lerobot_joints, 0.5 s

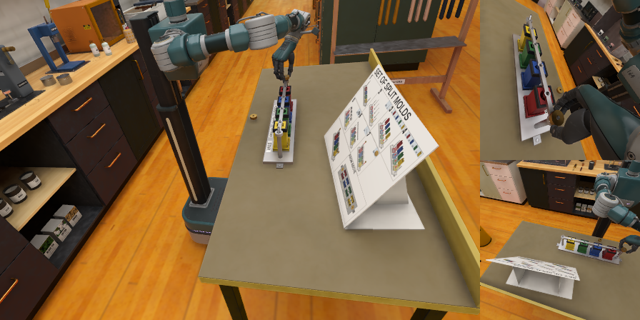R joints 97 -2 -101 75 115 -115 -154, 445 76 988, 0 0 -100, -62 -79 0, 26, tips 14 25 125, 24 67 126, 6 66 126, -10 40 66, -21 39 59. Torso joints 690. Base. Camera 592 -1074 1481, -27 73 -62, 96 23 -14
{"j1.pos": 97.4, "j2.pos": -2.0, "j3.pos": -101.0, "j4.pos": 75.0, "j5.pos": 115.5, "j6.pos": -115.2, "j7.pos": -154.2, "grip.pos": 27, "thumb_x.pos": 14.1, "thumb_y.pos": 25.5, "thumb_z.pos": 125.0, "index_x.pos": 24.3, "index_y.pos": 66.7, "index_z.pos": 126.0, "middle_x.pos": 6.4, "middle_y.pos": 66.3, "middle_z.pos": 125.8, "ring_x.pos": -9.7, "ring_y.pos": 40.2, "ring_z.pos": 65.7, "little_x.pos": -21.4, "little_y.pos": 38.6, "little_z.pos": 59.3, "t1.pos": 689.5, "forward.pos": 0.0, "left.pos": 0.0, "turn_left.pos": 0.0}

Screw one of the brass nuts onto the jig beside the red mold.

{"j1.pos": 94.1, "j2.pos": 10.3, "j3.pos": -97.2, "j4.pos": 76.4, "j5.pos": 130.9, "j6.pos": -95.5, "j7.pos": -106.3, "grip.pos": 10, "thumb_x.pos": 17.7, "thumb_y.pos": 41.8, "thumb_z.pos": 119.6, "index_x.pos": 22.7, "index_y.pos": 59.6, "index_z.pos": 122.7, "middle_x.pos": 6.4, "middle_y.pos": 59.9, "middle_z.pos": 122.2, "ring_x.pos": -9.6, "ring_y.pos": 40.3, "ring_z.pos": 61.0, "little_x.pos": -20.3, "little_y.pos": 40.2, "little_z.pos": 54.6, "t1.pos": 689.1, "forward.pos": 0.0, "left.pos": 0.0, "turn_left.pos": 0.0}
